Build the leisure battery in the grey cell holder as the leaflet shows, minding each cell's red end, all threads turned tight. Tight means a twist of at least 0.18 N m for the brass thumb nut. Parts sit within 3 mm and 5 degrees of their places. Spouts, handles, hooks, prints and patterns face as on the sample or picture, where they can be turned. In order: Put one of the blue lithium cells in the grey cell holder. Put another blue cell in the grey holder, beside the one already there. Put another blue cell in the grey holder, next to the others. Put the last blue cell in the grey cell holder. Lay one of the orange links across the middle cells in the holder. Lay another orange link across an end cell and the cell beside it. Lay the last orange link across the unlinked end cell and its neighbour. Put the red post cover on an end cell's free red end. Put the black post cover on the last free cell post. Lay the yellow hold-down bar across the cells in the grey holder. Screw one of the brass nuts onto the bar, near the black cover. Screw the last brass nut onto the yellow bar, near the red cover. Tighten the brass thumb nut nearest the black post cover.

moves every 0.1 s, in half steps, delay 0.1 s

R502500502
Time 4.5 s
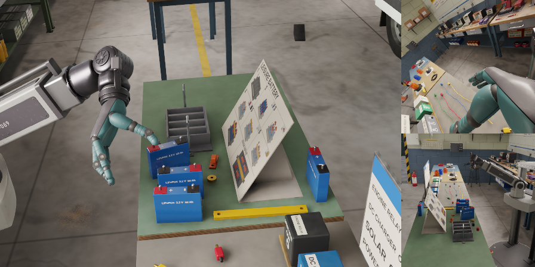C532 R458639445565544438424534445093t515490622i521603619m504605623r487605619l472601598e425622498

R502494500
R502482500e500482500
R504464501e502464500
R504452503e502452500
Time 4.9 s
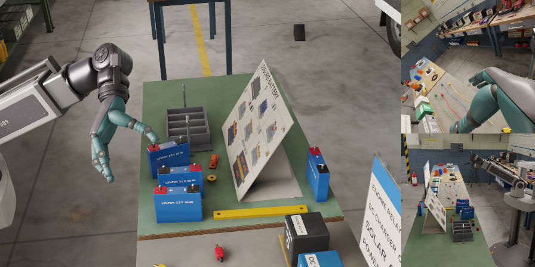C532 R458636445565544438424535445093t515490622i521603619m504605623r487605619l472601598e425620498

R502448502e502448500
R502450502e500450500
R502460500e498458498
R504478501e500476500
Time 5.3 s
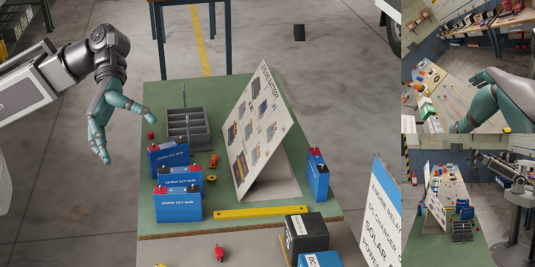C532 R458625445565544438424535445093t515490622i521603619m504605623r487605619l472601598e425609498

hold
hold
hold
hold
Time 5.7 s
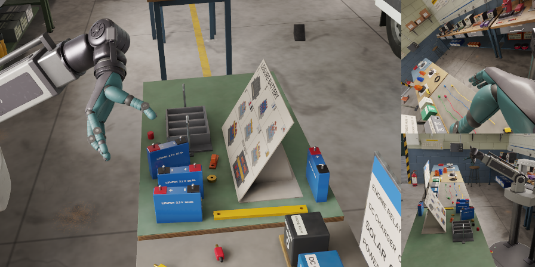C532 R458624445565544438424535445093t515490622i521603619m504605623r487605619l472601598e425606498

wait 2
Ri501500500r500493502l500499501
Ri502500500m501500500r500469502l501484506
Rm502500500r502439484l505455503
Rm502500500r503437461l508440484
Ri501500500r501459458l508452470
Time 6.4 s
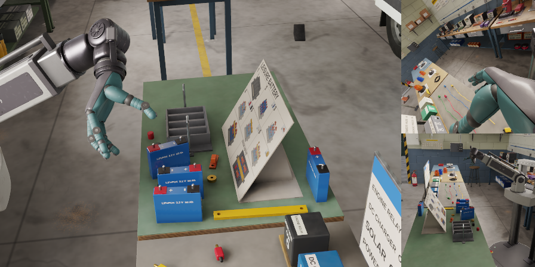C532 R458624445565544438424535445093t515490622i523603619m505605623r490572621l473583605e425606498

Rr501487475l505475473
Rr501498491l503492483
Rr501499496
B502497500
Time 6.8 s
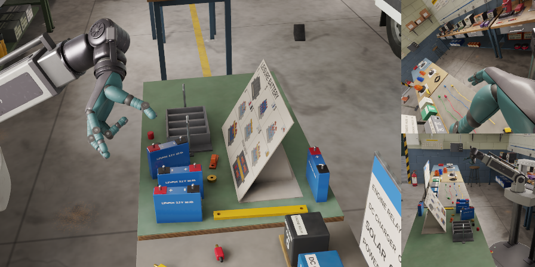C532 R458624445565544438424535445093t515490622i524603619m506605623r491532581l480533574e425606498

Rl502499498 B508487500
Rr500500499 B517474500
Rl501500499 B525462501
B530455501
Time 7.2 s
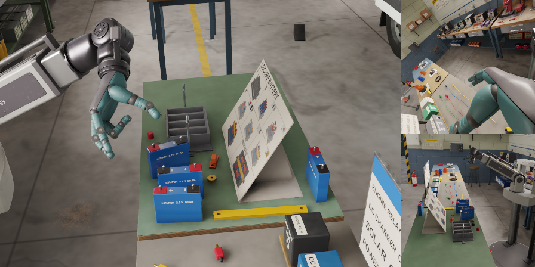C532 R465623441565544438424535445093t515490622i524603619m506605623r491531578l482532571e436607492

B532452501
R498498502 B531453500
B526459500
B520469500
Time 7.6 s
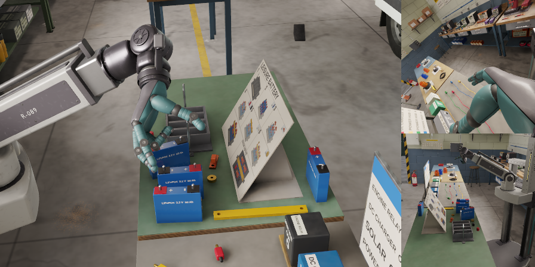C532 R484624431565544438424534445093t515490622i524603619m506605623r491531578l481532571e451606484

B511483501
hold
hold
hold
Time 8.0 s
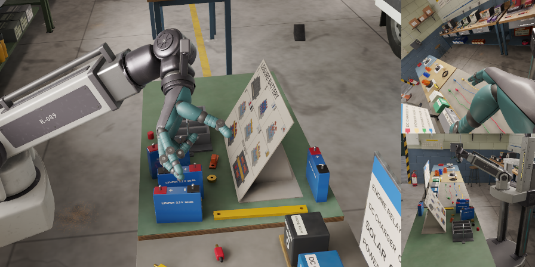C532 R493624427565544438424534445093t515490622i524603619m506605623r491531578l481532571e459606480

hold
hold
hold
hold
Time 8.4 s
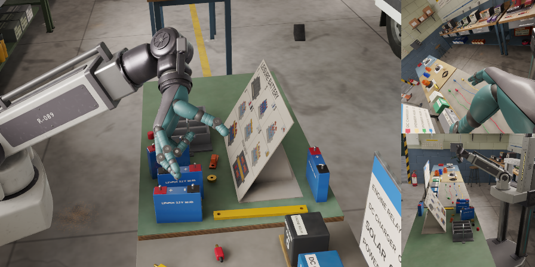C532 R492624427565544438424535445093t515490622i524603619m506605623r491531578l481532571e459606479

R515484494489496494500t500502500i500499500m500498500
R530466487477492490500t500505500i500496501m500495500
R543452485466488486500t500508500i500493502m500492500
R549442486460482483500t500510500i500491503m500490500
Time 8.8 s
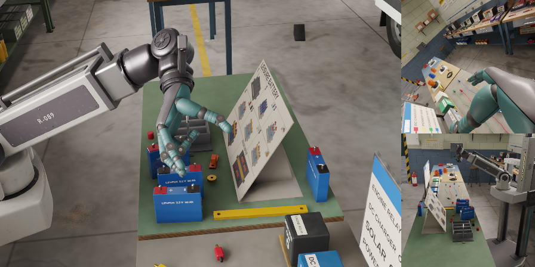C532 R496619425569535436427532439092t515494622i524601620m506602623r491531578l481532571e460607480

R559432495452476482500t500511500i500491503m500489500
R568426505448472482500t500511500i500491502m500489500
R575426522446468483500t500511500i500492501m500489500
R579428537445464487500t500509500i500491500m500489500
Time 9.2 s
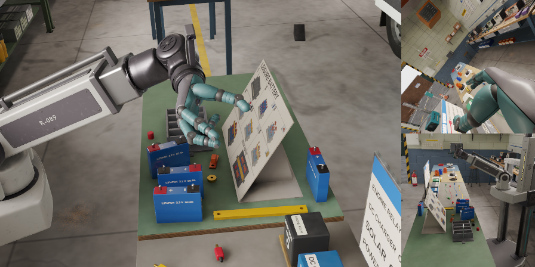C532 R507606423580509441440518422070t515505622i524591623m506590623r491531578l481532571e462610480

R584436556447460491500t500507500i500490500m500495500
R586448569450458496500t500505500i500496500m500495500
R588462581453456501500t500504500i500496500
R587474589455456503500t500505499i499494500m500492499r500500498l501500499
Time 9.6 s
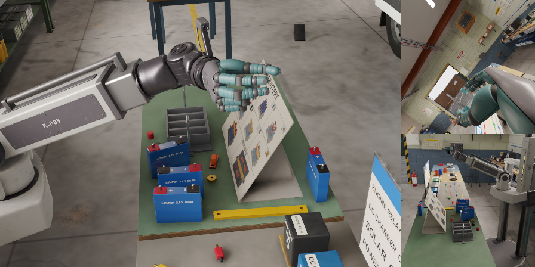C532 R527590436594485469467486407049t515515622i524580623m506580623r491531578l481532571e467615481

R584488595458456507500t500496500i500499500m500499500r499500500l501500500
R581502598462456510500t500498500i501500500r500500501
R577516599465456515500t500499500i500502500r500500501
R575526599467458517500t500502500
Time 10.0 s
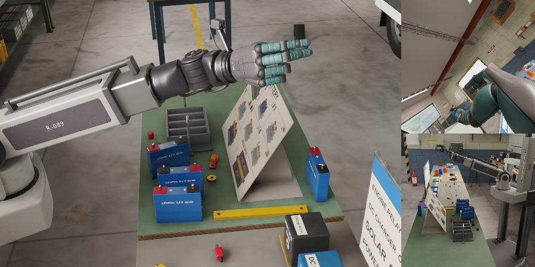C532 R544589456599487503497458409047t515515622i524578623m506577623r491531578l482532570e473618482

R571536601469460519500
R567546600470460522500
R561554597472462522500
R558562592472462524500
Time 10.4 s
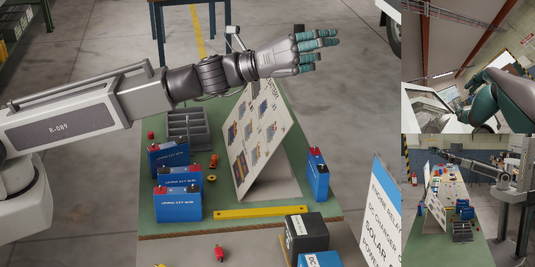C532 R557596475596502528524443421046t515517622i523578623m506578623r491531579l482532570e479621484

R554572592473464528500
R551578589475466528500
R547586585477468531500
R542588582477468533500
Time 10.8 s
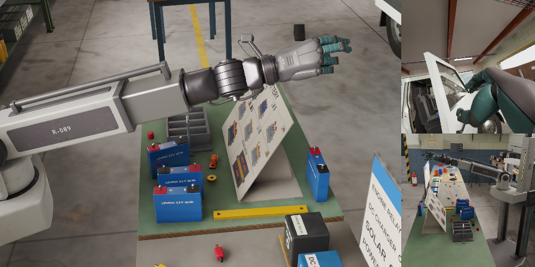C532 R569613497582528550555438445046t515517622i523578623m506578623r491531579l482532570e490625487

R536594579476468535500
R533598574478470537500
R529604570478472539500
R524606567476472539500
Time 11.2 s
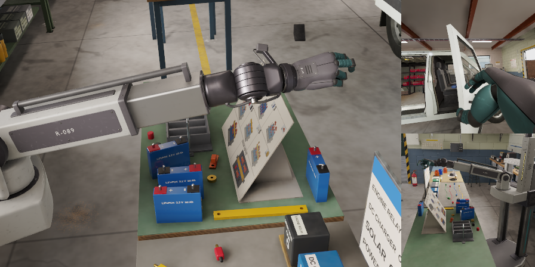C532 R575631511563551558577446466046t515517622i523578623m506578623r491531579l482532570e498627490

R518610562475474541500
R513612557475476543500
R510614550475478545500
R507616548474478547500
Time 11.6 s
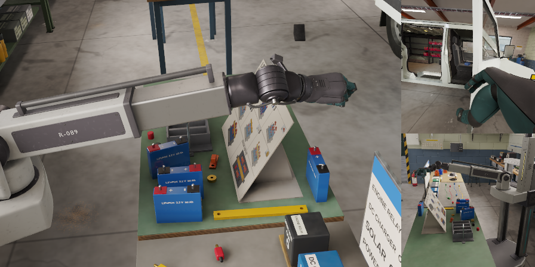C532 R578658525529578556595470492046t515517622i523578623m506578623r491531579l482532570e514633498

R502614541474480547500
R498612536475482545500
R497600530475486541500
R497590522478488537500
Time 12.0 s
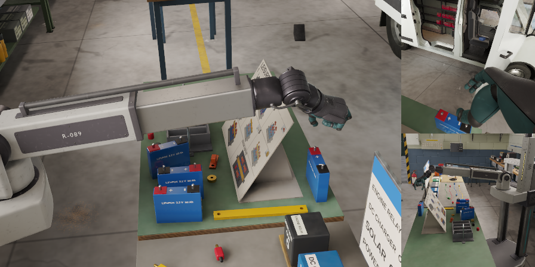C532 R576682533495590542600502508046t515517622i523578623m506578623r491531579l482532570e528641507

R497576518481490529500
R498564512486494522500
R499550508490496513500
R499536504495498507500
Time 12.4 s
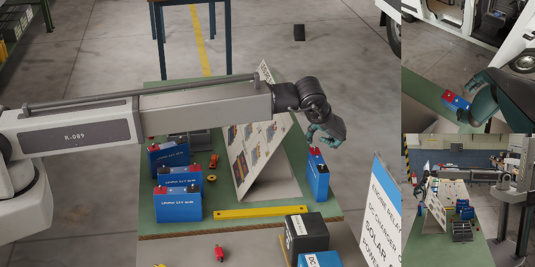C532 R575698536475592531597523512046t515517622i523578623m506578623r491531579l482532570e536648512

R498520502
hold
hold
hold
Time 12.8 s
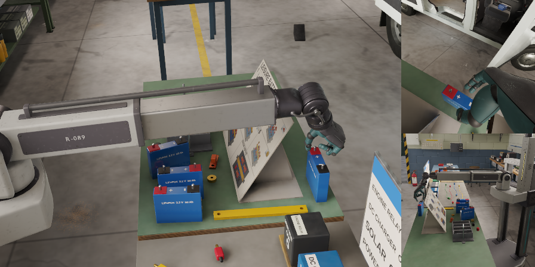C532 R575701536473592529596525512046t515517622i523578623m506578623r491531579l482532570e537650513

hold
R504518501
R508536499t500501500i500498500m500498500
R508546499t500504500i500495500m500495500
R504546499m500495500
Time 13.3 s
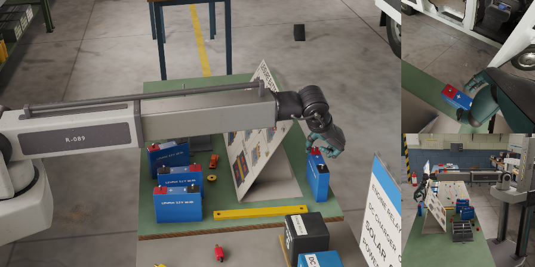C532 R576706536473592529596525512044t515517622i523577623m506577623r491531579l482532570e538655513

R500540500t500504500i500495500m500495500
R500530500498500500500t500504500i500495500m500495500
R500518500t500504500i500494500m500495500
Rt499504500i500494500m500495500
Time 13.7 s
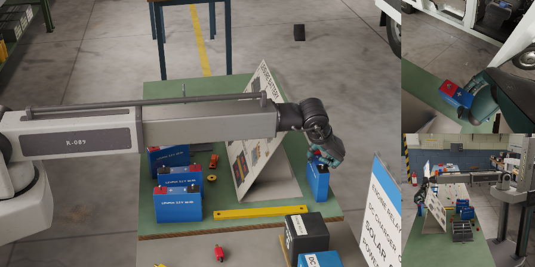C532 R576713536473592529596525512034t516522622i523571623m506571623r491531579l482532570e538660513

Rt499500500i500499500m500499500
Rt501513497i499493499m500494498r500499498l501500499
Rt502526491i499487497m500487495r500499496l501499496
Rt504534486i498481495m499482493l502499496
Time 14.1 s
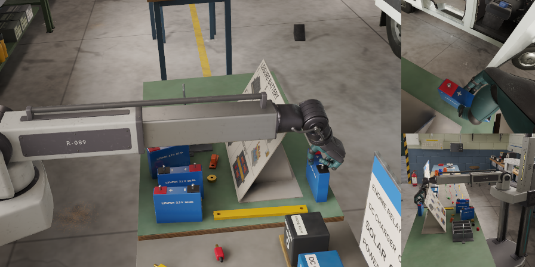C532 R576714536473592528596525512029t515524622i523568623m506568623r491531577l482532569e538661513

Rr500499496l502499496
R502496500t504534485i498481495m499482493r500499496l502500496
R502492500r500499496l501499496
R502474500r500499496l501499496
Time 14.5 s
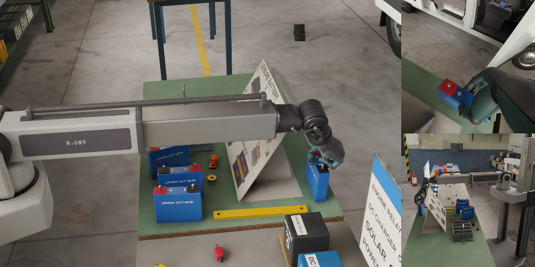C532 R576714536473592528596525512027t516526622i524568623m506568623r492530573l483531563e538661513

R500452502r500499496l501499496
R500422502
R498398502i497480494m499480491r500499496
R495378503500502498500
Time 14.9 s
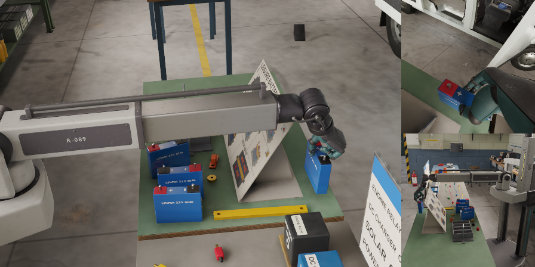C532 R576701536473592528596525512027t515526622i524568623m506569623r492529569l484530559e538649513

R493370507500504498500t505532486r500500496l500501499
R490368513500506500500
R485368516500506500500
R480370523500508500500r500500497l500501499
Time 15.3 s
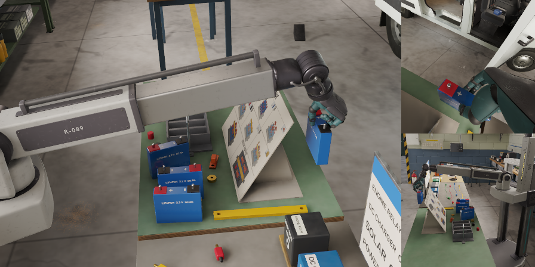C532 R574675539475592529597524508027t515526622i524568623m506568623r492529567l483530557e535627516

R475374528498512500500
R467380539498516498500
R458386550498520498500
R445400562498524498500
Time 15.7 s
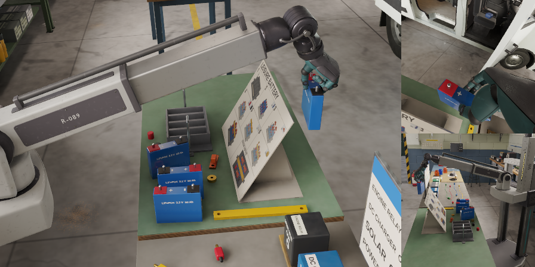C532 R567651547480593530597522497027t515526622i524568623m506568623r492528565l483531556e526606525

R436414571498528498500
R424436581498534498500t506533486r500500498
R417454588500538498500
R413474589500540498500
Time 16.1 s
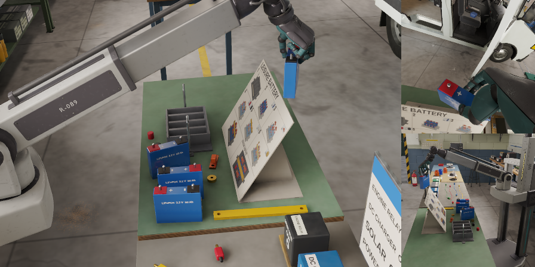C532 R555638561488594532595520477027t515526622i524568623m506568623r492528564l483531556e513596539

R409488587500540498500
R407504584502540498500
R406514582502540500500
R406524578502540500500
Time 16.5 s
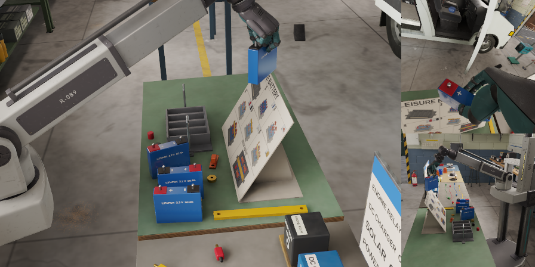C532 R534638582501594535583519447027t516526622i524568623m506568623r492528564l483531556e488597565

R405532576502538500500
R407540574504538501500
R407544572504538503500
R410546571504536503500
